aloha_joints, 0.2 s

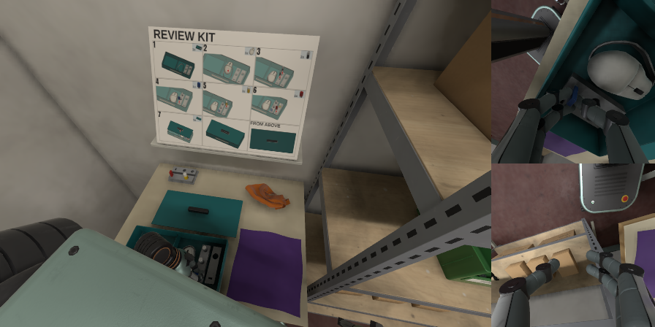R joints -46 6 135 0 -79 -84, 219 -259 880, 18 -5 -98, 4 100 -4, 39, tips 0 -29 146, 12 27 147, -12 27 147. L joints -47 25 128 33 -71 -124, 188 234 853, 7 -29 -95, 71 69 -16, 0, tips 0 8 145, 12 -9 146, -12 -3 145. Torso joints 839. Base. Head 22 50. Camera 121 32 1596, 60 24 -77, 37 -93 0
[-0.822, 0.433, 2.233, 0.577, -1.238, -2.160, 0.00, 0.000, 0.008, 0.145, 0.012, -0.009, 0.146, -0.012, -0.003, 0.145, -0.796, 0.096, 2.357, 0.008, -1.382, -1.458, 0.31, 0.000, -0.029, 0.146, 0.012, 0.027, 0.147, -0.012, 0.027, 0.147, 0.839, 0.000, 0.000, 0.000, 0.383, 0.872]

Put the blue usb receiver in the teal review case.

[-0.825, 0.446, 2.232, 0.592, -1.228, -2.158, 0.00, 0.000, 0.005, 0.144, 0.012, -0.004, 0.144, -0.012, -0.002, 0.145, -0.796, 0.096, 2.357, 0.007, -1.382, -1.458, 0.31, 0.000, -0.029, 0.146, 0.012, 0.029, 0.147, -0.012, 0.029, 0.147, 0.839, 0.000, 0.000, 0.000, 0.383, 0.872]
